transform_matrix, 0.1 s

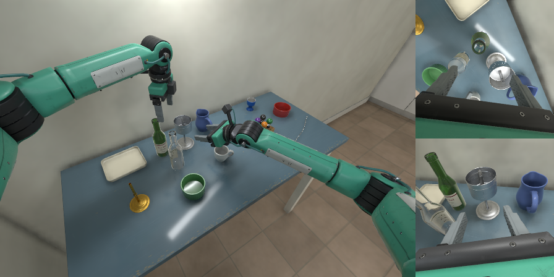R 694 -33 129, 59 68 -44, 76 -65 1, 66. L 719 105 227, 1 3 -100, 97 -23 0, 95. Base. Camera 139 -7 630, 72 -5 -69, -8 -100 0
right matrix: 0.281 0.759 0.587 0.694 0.341 -0.651 0.679 -0.033 0.897 0.010 -0.441 0.129; gripper: 0.066
left matrix: 0.232 0.973 0.012 0.719 0.972 -0.232 0.035 0.105 0.037 0.004 -0.999 0.227; gripper: 0.095
base: 0.000 0.000 0.000

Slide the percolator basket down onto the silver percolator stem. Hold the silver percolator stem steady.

done
